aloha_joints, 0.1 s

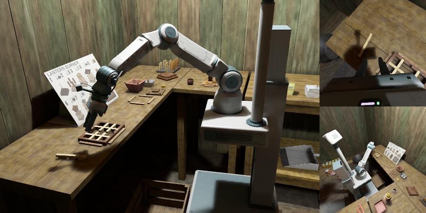R joints -17 50 43 76 129 -42 36, 606 463 112, 37 29 -88, 59 -80 -1, 33. Torso joints 403. Base. Camera 39 1432 637, 24 -89 -38, -97 -24 -4
[-0.290, 0.872, 0.747, 1.328, 2.245, -0.739, 0.630, 0.30, 0.403, 0.000, 0.000, 0.000]

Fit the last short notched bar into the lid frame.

[-0.497, 0.899, 0.608, 1.175, 2.225, -0.874, 0.965, 0.30, 0.403, 0.000, 0.000, 0.000]
